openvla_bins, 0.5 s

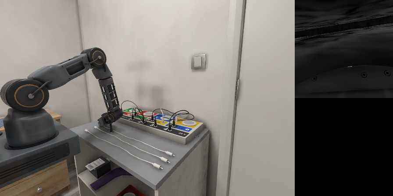R -314 177 945, -64 41 65, -65 17 -74, 22. Base. Camera 1140, -3 -98 -18

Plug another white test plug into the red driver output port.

128 128 127 127 128 128 4 128 128 128
